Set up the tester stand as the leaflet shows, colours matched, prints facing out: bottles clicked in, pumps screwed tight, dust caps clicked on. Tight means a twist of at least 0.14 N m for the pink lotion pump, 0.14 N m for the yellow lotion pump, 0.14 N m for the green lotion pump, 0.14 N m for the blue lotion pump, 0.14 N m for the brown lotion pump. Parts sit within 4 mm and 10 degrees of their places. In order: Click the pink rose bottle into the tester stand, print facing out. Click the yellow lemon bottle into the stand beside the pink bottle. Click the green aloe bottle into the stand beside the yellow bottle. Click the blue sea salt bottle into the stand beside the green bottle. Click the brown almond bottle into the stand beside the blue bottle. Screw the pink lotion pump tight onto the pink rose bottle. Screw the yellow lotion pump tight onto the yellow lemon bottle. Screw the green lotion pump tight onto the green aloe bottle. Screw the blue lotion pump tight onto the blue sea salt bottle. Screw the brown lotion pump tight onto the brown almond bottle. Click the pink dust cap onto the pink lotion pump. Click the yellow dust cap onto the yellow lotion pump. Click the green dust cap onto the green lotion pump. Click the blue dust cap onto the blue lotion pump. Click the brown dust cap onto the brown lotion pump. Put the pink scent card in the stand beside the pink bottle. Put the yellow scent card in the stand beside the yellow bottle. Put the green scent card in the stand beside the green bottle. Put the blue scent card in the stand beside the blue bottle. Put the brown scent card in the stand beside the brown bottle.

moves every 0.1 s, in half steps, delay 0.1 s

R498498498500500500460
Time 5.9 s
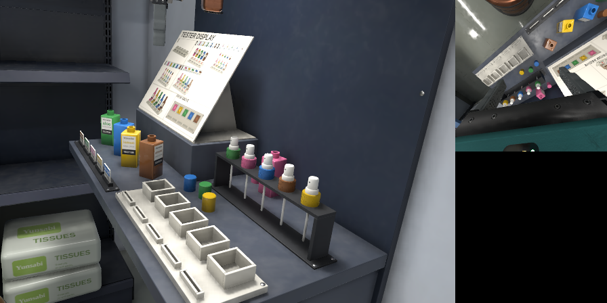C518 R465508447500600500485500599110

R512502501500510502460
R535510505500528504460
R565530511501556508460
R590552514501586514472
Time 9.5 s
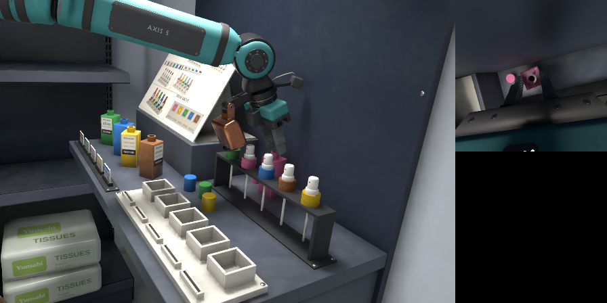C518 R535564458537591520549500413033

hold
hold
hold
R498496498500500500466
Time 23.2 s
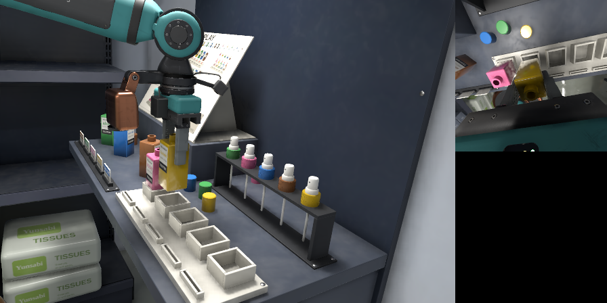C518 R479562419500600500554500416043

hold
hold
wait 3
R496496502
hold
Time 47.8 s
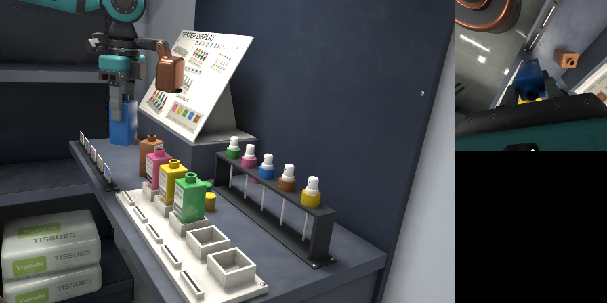C518 R450547439500600501508499600044

R565472390498396498500
R571472392500396500500
R577470395500396500500
R584470397498396500500
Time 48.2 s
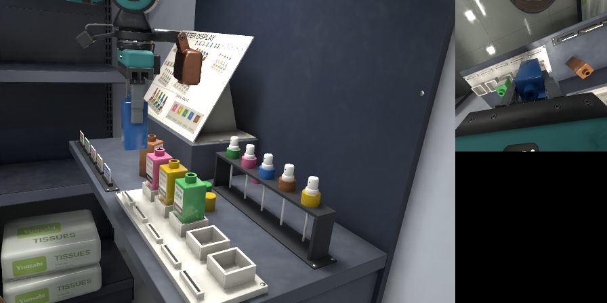C518 R461542420500600501446499584044

R592468396498394498500
R598474395498394500500
R603490395500396500500
R604518403500400500500
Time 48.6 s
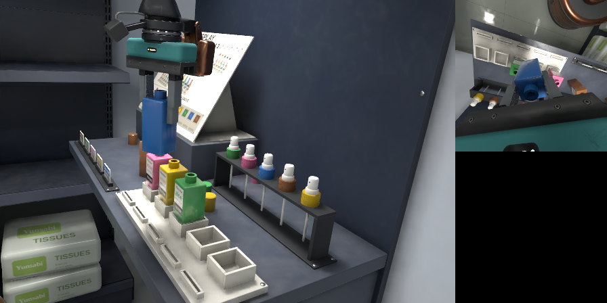C518 R476537403500600501409500541044

R594562422498404498500
R576596445498410498500
R554618471498422498500
R537614489500434500500
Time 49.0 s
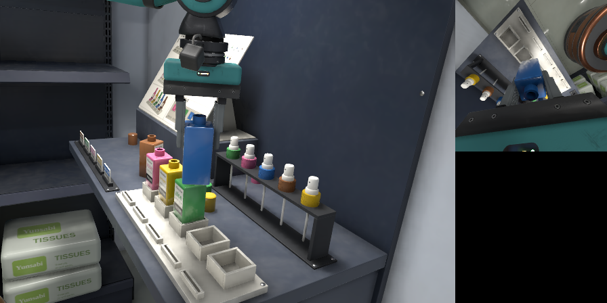C518 R493546388500600501402500481044

R520592498500452500500
R508562503500470500500
R500530504500486498500
R498508504500494498500
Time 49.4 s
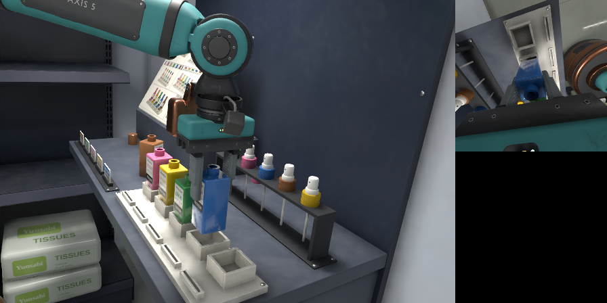C518 R498565387500600500414500449044

hold
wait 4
R498496502
R498496504
hold
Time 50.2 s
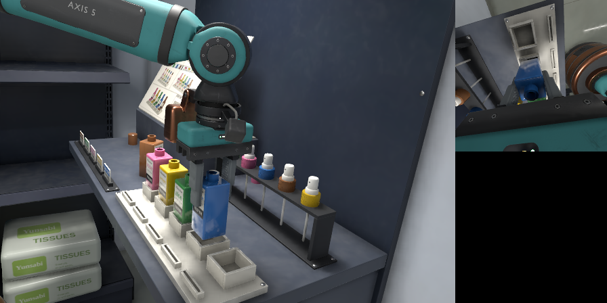C518 R498566387500600500415500448044

hold
hold
R498502500
R498508500500498500500
R498514500
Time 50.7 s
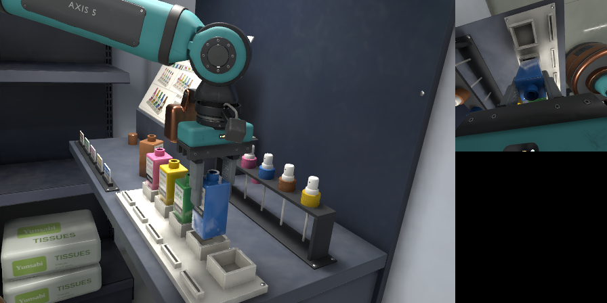C518 R498566387500600500415500448044

R498516500
R498522500
R498526502
R496528502
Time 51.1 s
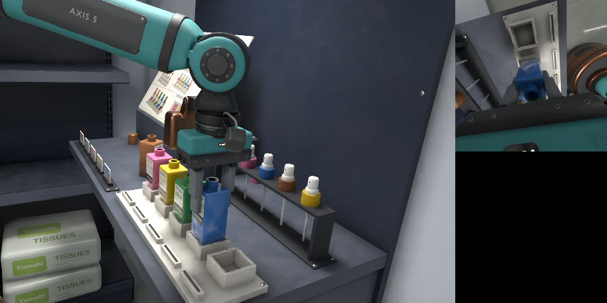C518 R498569387500600500415500447044

R496526502
R498522500
R498516500
R498518500
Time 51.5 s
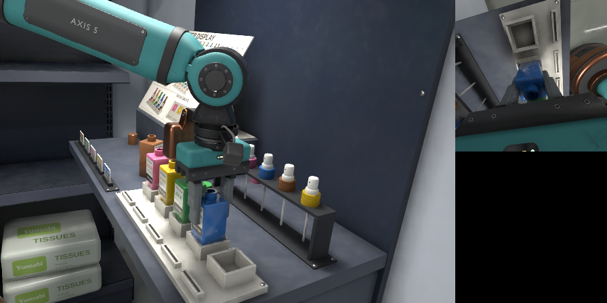C518 R498574387501600500415501447044

R498520502
R498512502
R498506502
R498498500
R498492500
